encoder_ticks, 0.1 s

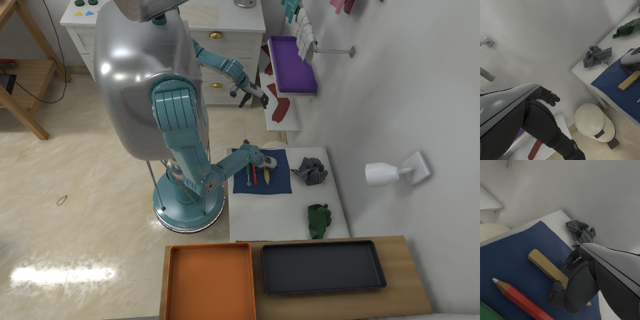R joints 6 12 -36 78 -21 -50 60, 402 -155 6, 0 0 -100, 98 -18 0, 9, tips 17 30 106, 18 63 108, 7 45 64. L joints 17 28 -50 120 2 -79 47, 384 101 193, 0 0 -100, -98 18 0, 96, tips 15 12 123, 21 -106 124, 4 -106 125. Torso joints 406. Base. Camera 58 -667 1079, 19 48 -86, 97 -24 8
2115,2187,1633,2936,1807,1484,2735,9,17,30,106,18,63,108,7,45,64,2244,2364,1479,3408,2074,1150,2581,96,15,12,123,21,-106,124,4,-106,125,406,0,0,2048

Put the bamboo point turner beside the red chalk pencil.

2112,2183,1633,2926,1798,1493,2743,5,17,32,105,19,60,106,7,45,64,2244,2364,1479,3408,2074,1150,2581,96,15,12,123,21,-106,124,4,-106,125,406,0,0,2048
